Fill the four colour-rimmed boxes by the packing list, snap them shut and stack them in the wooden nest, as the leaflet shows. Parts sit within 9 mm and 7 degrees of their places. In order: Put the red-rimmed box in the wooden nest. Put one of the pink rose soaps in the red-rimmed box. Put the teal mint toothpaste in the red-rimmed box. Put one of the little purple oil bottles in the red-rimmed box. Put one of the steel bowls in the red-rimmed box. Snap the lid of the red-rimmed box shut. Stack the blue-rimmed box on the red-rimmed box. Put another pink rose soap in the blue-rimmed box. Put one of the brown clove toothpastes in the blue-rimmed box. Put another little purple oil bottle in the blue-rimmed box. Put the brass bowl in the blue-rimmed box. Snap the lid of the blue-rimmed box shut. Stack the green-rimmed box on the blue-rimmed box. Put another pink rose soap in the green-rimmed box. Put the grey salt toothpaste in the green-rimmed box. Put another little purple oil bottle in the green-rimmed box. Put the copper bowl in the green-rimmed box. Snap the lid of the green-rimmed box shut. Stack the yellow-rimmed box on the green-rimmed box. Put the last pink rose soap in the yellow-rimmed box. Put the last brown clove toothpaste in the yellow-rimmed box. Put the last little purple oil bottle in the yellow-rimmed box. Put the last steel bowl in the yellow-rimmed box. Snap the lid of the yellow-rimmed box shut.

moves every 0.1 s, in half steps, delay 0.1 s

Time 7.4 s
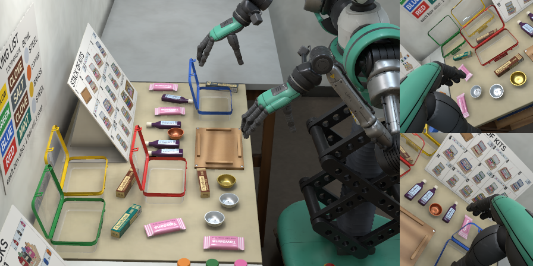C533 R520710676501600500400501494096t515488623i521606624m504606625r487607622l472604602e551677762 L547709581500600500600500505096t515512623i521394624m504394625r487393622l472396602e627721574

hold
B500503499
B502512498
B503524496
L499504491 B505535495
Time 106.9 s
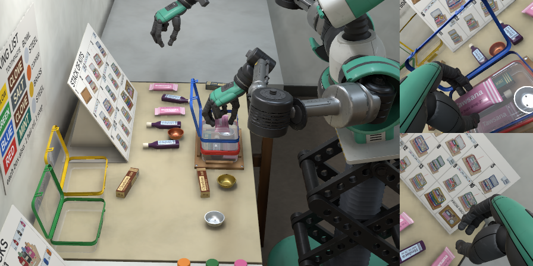C533 R476718729492600497406492466015t515532624i523562625m506562626r490541566l479539560e580687766 L520740642500600496600500499036t515478624i524427625m506427625r490457556l478458551e542683557

L502534498
L502534500
L502530500
L500524498500500500500
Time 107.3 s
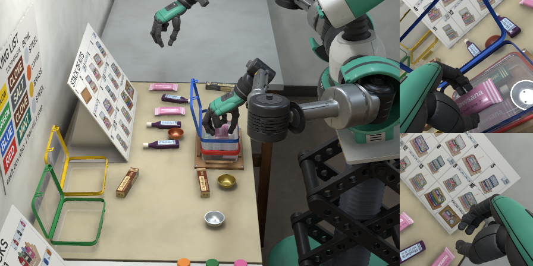C533 R476719729492600497406492466015t515532624i523562625m506562626r490541566l479539560e580687766 L520747642500600496600500498036t515478624i524427625m506427625r490457556l478458551e542686558

L500518498t501484496i499508498m500508498
Lt500495499i500503499m500503499
Lt500501500i500499500m500499500
Lt500501500i500499500
L500500500500500498500
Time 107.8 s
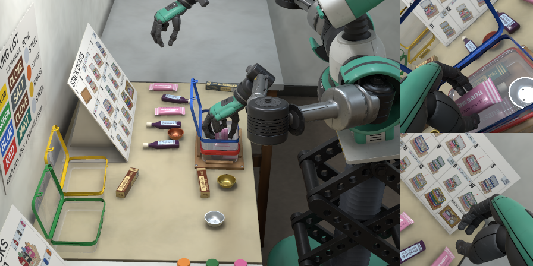C533 R476718728492600497406492466015t514532624i523562625m506562626r490541566l479539560e580687766 L520750642500600496600500498039t515480624i524426625m507426625r490457556l478458551e542688558

L500494500502500486500i500499500m500499500e502492498
L502490502502500474500
L502486502504500468500
L504488502504500468500t500498500i500502500m500503500r500503510l501503509
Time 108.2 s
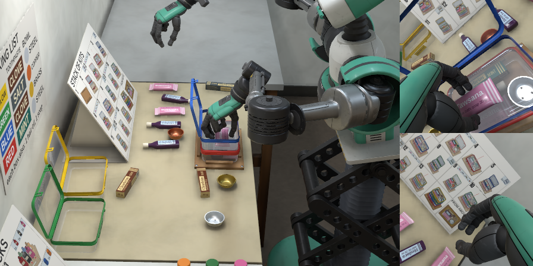C533 R476719728492600497406492466015t515532624i523562625m506562626r490541566l479539560e580687766 L521749642509599496600490499041t515480624i524425625m507424625r490457556l478458551e542687557

L504492500504500474500t500496500l501503508
L504496500504500480500t501489498i500505499m500506498r500501505l501501504
L504498500504500484500t500497500i500504500m500504500r500500503l500500502
L504498500502500486500t500499500i500501500m500501500r500500501l500500501
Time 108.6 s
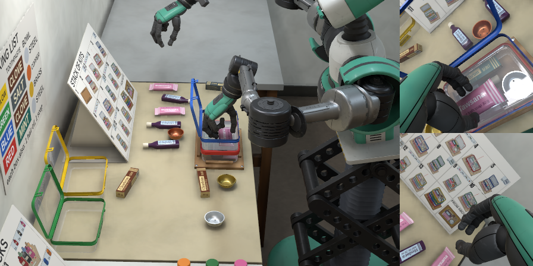C533 R476718729492600497406492466015t515532624i523562625m506562626r490541566l479539560e580687766 L523748642529596499596471498033t515475624i524427625m507428625r490460565l479461558e542689556

L502500500500500488500t500495499i500503500m500504500r500500499l500500499
L500502500500500490500t500499500i500503500m500503500r500500501l500500501
L500500500500500494500t500501501i500504501r500500501l500500501
Lt500497500i500502500m500502500r500500501l500500501
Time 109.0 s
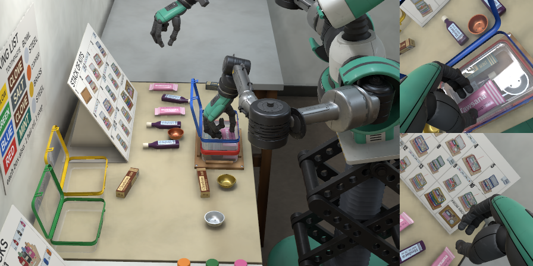C533 R476719729492600497406492466015t515532624i523562625m506562626r490541566l479539560e580687766 L523748642538592499592462498024t515471623i524431625m507432625r490460565l479461559e542690556

Lt500501501i500501500m500501501
hold
L500496500
L500476500
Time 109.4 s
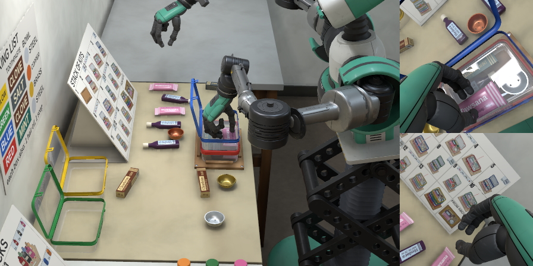C533 R476718729492600497406492466015t515532624i523562625m506562626r490541566l479539560e580687766 L523748642539592499592461498024t515472624i524433625m507433626r490460566l478461560e542690556

L502452498t500501500m500499499
L512438482500498506500e512466482
L522438464500494512500t500502500i500499500m500498500
L530458440500492514500
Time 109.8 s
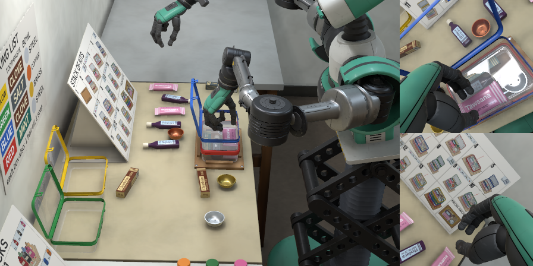C533 R475719729492600497406492466015t515532624i523562625m506562626r490541566l479539560e580687766 L524739641537593499593463498025t515473625i524433625m507433625r490460566l478461560e543686555

L531484420498490514500i500498500
L509496410498490516500t500501500i500499500m500499500
L481498412498490516500t500501500i500499500m500499500
L455500422498492516500i500499500e554504446
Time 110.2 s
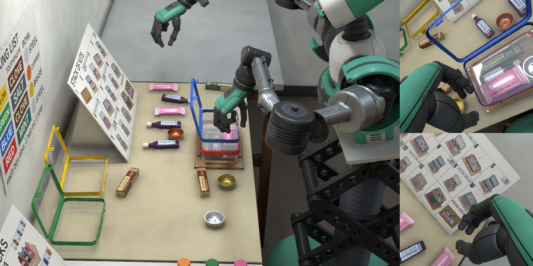C533 R476718728492600497406492466015t514532624i523562625m506562626r490541566l479539560e580687766 L528734625526597502597474505029t515475625i524431625m507431625r490460566l478461560e554684540

L438504432496492516500t500502500m500499500e542502460
L430512438496490518500i500499500m500499500
L432522444496490518500i500499500m500498500
L450546458496490516500i500499500
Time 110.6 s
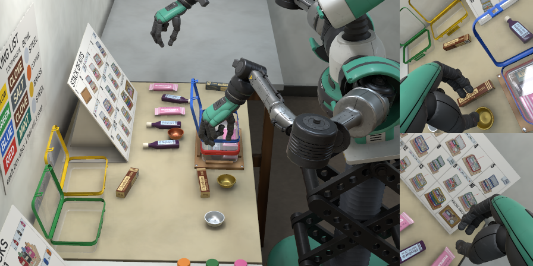C533 R476719729492600497406492466015t515532624i523562625m506562626r490541566l479539560e580687766 L516735610513599502598486512031t515477625i524430625m507430625r490460566l478461560e563685530

L470566474496492516500t500501500i500499500
L490566490496494514500
L500552500498494510500
L502530502500496506500
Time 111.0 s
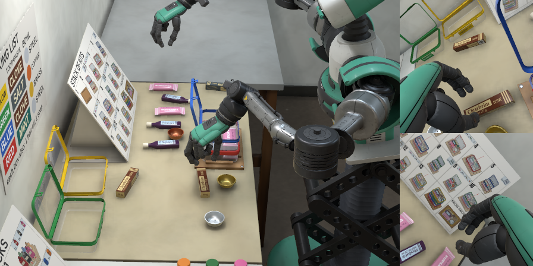C533 R475719728492600497406492466015t515532624i523562625m506562626r490541566l479539560e580687766 L507746604503600500598497518034t515477625i524429625m507429626r490460566l478461560e565691529

hold
hold
hold
L500506502500508500500e504494496
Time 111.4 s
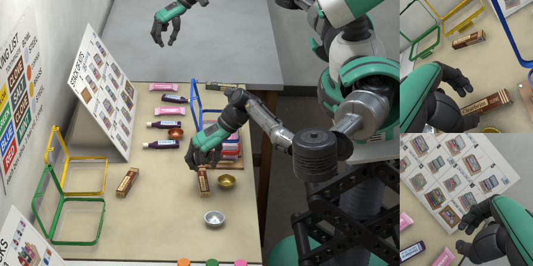C533 R476718728492600497406492466015t515532624i523562625m506562626r490541566l479539560e580687766 L507750604500600500598500520034t515478625i524429625m507429626r490460566l478461560e565692529

L498510502500514500500
L498512500500514500500
L498512498500514500500
L500516498
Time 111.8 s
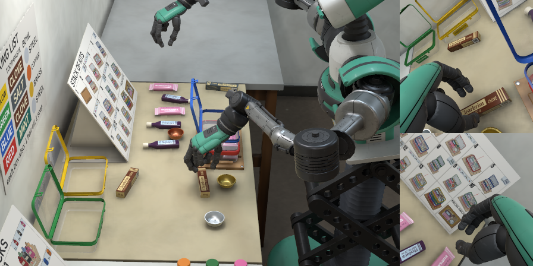C533 R476718729492600497406492466015t515532624i523562625m506562626r490541566l479539560e580687766 L507752605500600500599500512034t515478625i524429625m507429626r490460566l478461560e566692528

L500522500
L500530500
L500536500
L502532500
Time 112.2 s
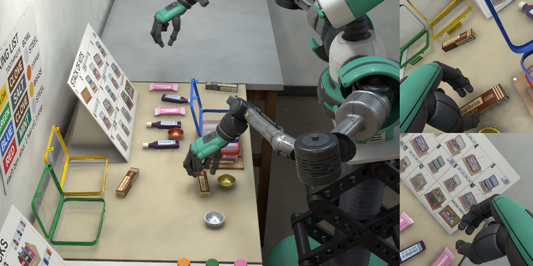C533 R476719729492600497406492466015t515532624i523562625m506562626r490541566l479539560e580687766 L507758604500600500600500508034t515478625i524429625m507429626r490460566l478461560e566695528

L502524500t500496500i500503500m500503500
L500514500t500494500i500508500m500506500
L500508500t500494500i500505500
Lt500495500i500505500m500506500
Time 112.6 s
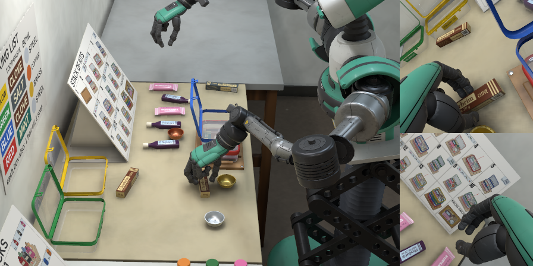C533 R476718728492600497406492466015t515532624i523562625m506562626r490541566l479539560e580687766 L507762604500600500600500509027t515474625i524432626m507432626r490460566l478461560e566696528

Lt500499500i500501500m500501500
Lt501492498i499505499m499504498r500500499l501500499
Lt502483494i499508497m499507496r500500497l501500497
L500496500t502478493i498511497m499510496
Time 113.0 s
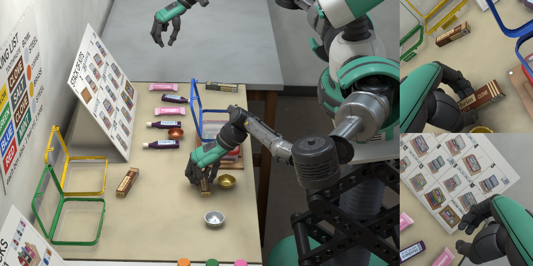C533 R476719728492600497406492466015t515532624i523562625m506562626r490541566l479539560e580687766 L507763604500600500600500508021t515471625i524435626m506435625r490460565l479461559e566696528

L500482500t502480493r500500497l501500497
L500464500500500498500t502480493i499511496r500500497l501500497
L504446500500502492500e502472498
L510434500500502484500m500510496r500500497l500500498
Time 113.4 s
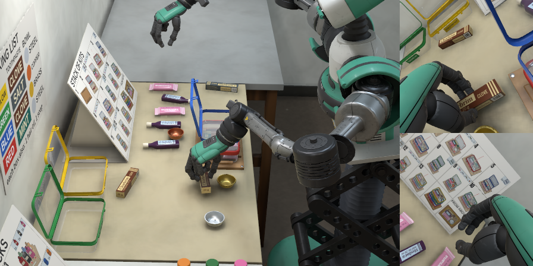C533 R475718728492600497406492466015t515532624i523562625m506562626r490541566l479539560e580687766 L507756604503600500600497508020t515470624i524436625m506435625r490460561l480461555e566693528

L520444500500502470500
L532462500502502454500i498511497r500499497l500499498
L540472502504502448500
L550474502504504450500
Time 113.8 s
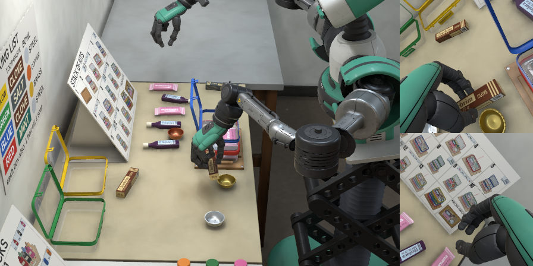C533 R476719729492600497406492466015t515532624i523562625m506562626r490541566l479539560e580687766 L513747604527596500596474507020t515470624i524436625m506435625r490459558l479460553e565689529

L574470504500506472500r499499499l500499499
L594464507498506498500e532484478
L598458523498504510500
L582458543498504512500r500499499l500499499
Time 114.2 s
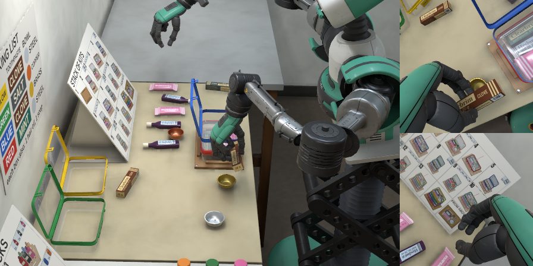C533 R475718728492600497406492466015t515532624i523562625m506562626r490541566l479539560e580687766 L530741605539592499592461503020t515470624i524436625m506435625r490458557l479459552e568687527

L534470572498506512500
L487482592500506512500e420476569
L455492598500504512500
L445496590498504516500
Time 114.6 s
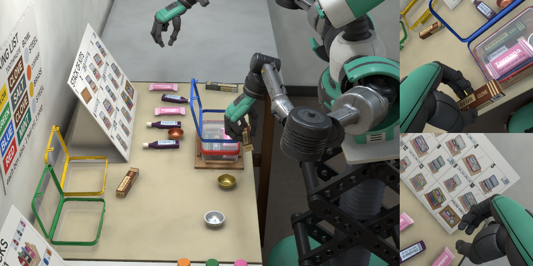C533 R476719728492600497406492466015t515532624i523562625m506562626r490541566l479539560e580687766 L535735621530595496595470500020t515470624i524436625m506435625r490458556l478458551e559682534

L450496574498504528500
L462498560498502542500
L470500548498502550500e470486558
L476502542496502552500e474480556
